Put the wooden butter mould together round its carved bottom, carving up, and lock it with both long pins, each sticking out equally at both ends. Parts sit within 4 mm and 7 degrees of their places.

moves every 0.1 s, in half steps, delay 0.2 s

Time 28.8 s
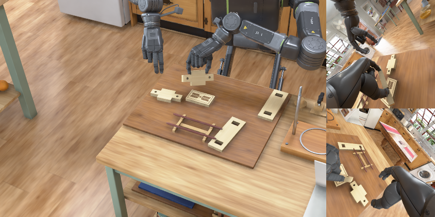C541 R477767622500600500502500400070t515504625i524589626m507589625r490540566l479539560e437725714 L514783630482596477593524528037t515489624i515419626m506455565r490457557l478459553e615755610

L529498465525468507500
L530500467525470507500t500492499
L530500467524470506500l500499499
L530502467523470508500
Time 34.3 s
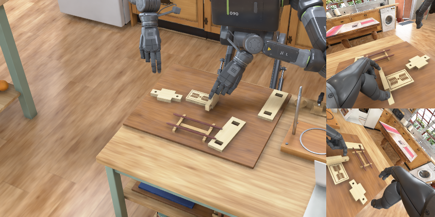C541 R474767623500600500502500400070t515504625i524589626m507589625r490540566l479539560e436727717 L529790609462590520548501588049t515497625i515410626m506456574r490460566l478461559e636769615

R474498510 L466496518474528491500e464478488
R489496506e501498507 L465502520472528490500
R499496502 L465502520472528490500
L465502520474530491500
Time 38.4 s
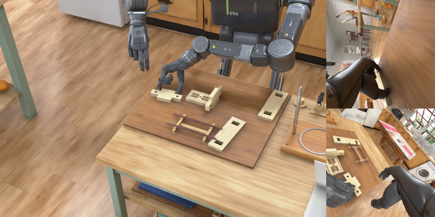C541 R464766626500600500502500400070t515504625i524589626m507589625r490540566l479539560e435729723 L484806630474574438592500462037t515489625i515417626m506456573r490460565l478461558e590761618

Lt501482498i502520498m500500498r500500498l500499499
Lt502469495i503530495m500500497r500500497l500500497
Lt503470494i503528494m500500497r500500497
Lt501479497i501519497m500500497r500500497l501500497
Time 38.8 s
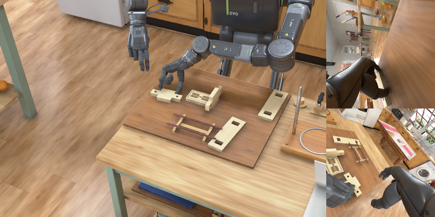C541 R464766626500600500502500400070t515504625i524589626m507589625r490540566l479539560e435729723 L485806630474574438592500462036t515489625i515419626m506457574r490460565l479461559e590762618

L502498501t501489499i501510499m500500497r500500497
Lt500497500i500503500m500500497r500500497l501499498
Lt501503500i500497500m500500497r500500497l500500498
Lt500502500i499498500m500500499r500499499l500499500
L502496501t501497500i500503500m500500501r500499501l500500501
L502486501t501489499i501511499m500500501
L502474501t501481498i502519498m500499499r499499499l500500499
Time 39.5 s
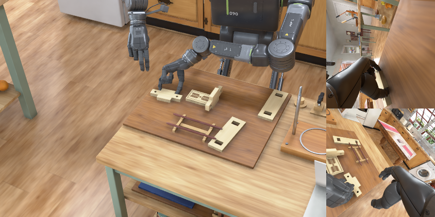C541 R464766626500600500502500400070t515504625i524589626m507589625r490540566l479539560e435729723 L485806630474574438592500462038t515490625i515417625m506456567r490460559l479460554e590762618

L502458501t501480497i502519497m500500497
L502446501t500482498i501517498r500499497l500499498
L502448501t500486499i500513499m500500497l500499498
L502460501t500490499i500510499r500499498
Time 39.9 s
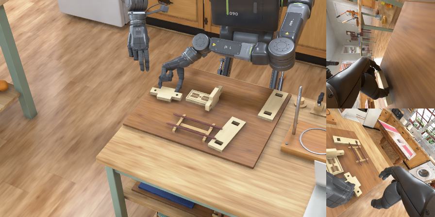C541 R464767626500600500502500400070t515504625i524589626m507589625r490540566l479539560e435729723 L484803630475574438592500462035t515488624i516420625m506456567r490459560l479460554e590759617

L502476501t500492499i500508499m500499498r500499498
Lt500494500i501506500m500499500r500499499
Lt500495500i501505500m500500502r500500501l501500501
Lt500495500i500504500m500501503r500501502l501501502
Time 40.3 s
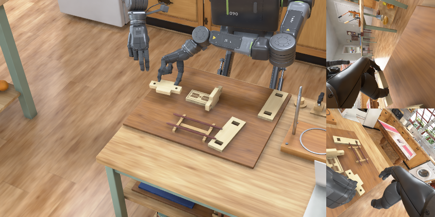C541 R464766626500600500502500400070t515504625i524589626m507589625r490540566l479539560e435729723 L484794630474574438592500462036t515488624i515419625m506456564r490458557l478459552e590755617

Lt500493499i500506499m500501503r500501503
Lt500491499i500509499m500500501r500500501
Lm500499499r499499499l500499499
Lm500499498
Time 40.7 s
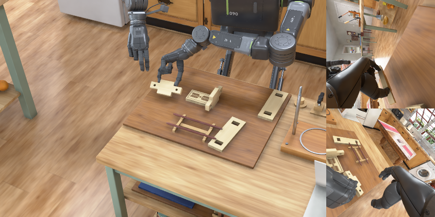C541 R464766626500600500502500400070t515504625i524589626m507589625r490540566l479539560e435729723 L484794630474574438592500462036t515488625i515418625m506456566r490458559l479460553e590754617

Lt500493500i501508500r500500498
L504496502502496501500t500494500i501506500r500500499
L506496501504492502500m500500501r500500501
L509494500509486504500l500501501
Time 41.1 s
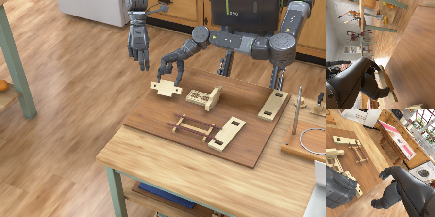C541 R464766626500600500502500400070t515504625i524589626m507589625r490540566l479539560e435729723 L484794630474574438592500462036t515488624i515419625m506455565r490458558l478459553e590754617

L510490498515478506500t500492499i500507499
L512488497518472508500t500491499i500508499r500500499
L513488495520468509500m500500499l500499499e498512504
L513490495521468507500t500492500e498510504
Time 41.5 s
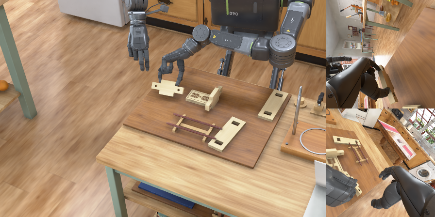C541 R464766626500600500502500400070t515504625i524589626m507589625r490540566l479539560e435729723 L486793629478578441596504471036t515488625i515419625m506455566r490458559l478460553e590756617

L513488495521468507500t500493500i501507500e497512503
L514490498520468509500t500494500i501506500l501500500e497516503
L515490496520468509500m500501501r500500501l501501501
L513488495520468509500i500507500
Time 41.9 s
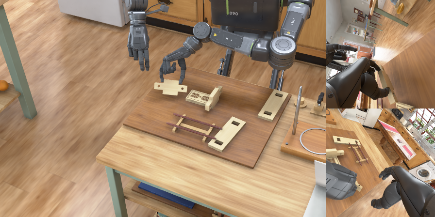C541 R464766626500600500502500400070t515504625i524589626m507589625r490540566l479539560e435729723 L488792628486585449599512494036t515488625i515419625m506455565r490458558l478459552e590759618

L513488495521470507500t500492499i500508499e498506504
L515488496521470507500t500491499m500499499r500500499l500499499e498490499
L516488494520468509500e500484496
L516490494520468509500t500492500i501507500e498496499
